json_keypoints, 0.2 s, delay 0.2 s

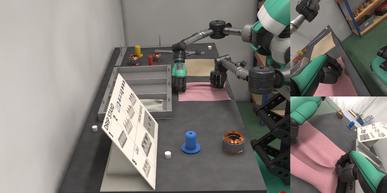R 557 -152 15, 2 1 -100, 21 98 1, 0, tips 18 49 119, 21 63 125, 4 57 124, -12 56 122, -27 57 109. L 361 -109 15, 1 -2 -100, 19 98 -2, 0, tips 18 -53 119, 23 -60 125, 4 -54 123, -13 -53 122, -28 -55 110. Base. Camera 927 1461 845, -9 -88 -46, -99 14 -7
{"right": {"points": [555.0, -153.3, 135.3, 554.7, -161.7, 15.2, 558.9, -142.1, 15.5], "thumb": [17.7, 49.2, 119.4], "index": [21.3, 62.5, 125.5], "middle": [3.8, 57.2, 123.7], "ring": [-12.5, 55.5, 121.6], "little": [-27.4, 57.5, 109.0]}, "left": {"points": [360.9, -106.1, 134.9, 363.4, -99.2, 14.7, 359.6, -118.8, 15.2], "thumb": [17.7, -52.8, 118.8], "index": [22.5, -59.7, 125.3], "middle": [4.1, -54.1, 123.1], "ring": [-12.5, -53.0, 121.8], "little": [-27.7, -55.4, 109.5]}, "base": [0.0, 0.0, 0.000]}

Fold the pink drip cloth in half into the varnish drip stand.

{"right": {"points": [555.9, -154.3, 127.8, 554.8, -163.8, 7.8, 558.9, -144.3, 7.8], "thumb": [19.2, 68.6, 109.0], "index": [20.1, 40.9, 118.0], "middle": [4.8, 50.3, 121.7], "ring": [-12.5, 53.4, 121.6], "little": [-27.4, 56.5, 109.0]}, "left": {"points": [360.5, -104.8, 128.6, 362.5, -96.5, 8.5, 358.5, -116.1, 8.8], "thumb": [18.8, -69.8, 108.8], "index": [19.5, -38.6, 117.3], "middle": [4.4, -48.7, 120.9], "ring": [-12.5, -52.7, 121.7], "little": [-27.7, -54.6, 109.5]}, "base": [-0.1, 0.0, 0.000]}
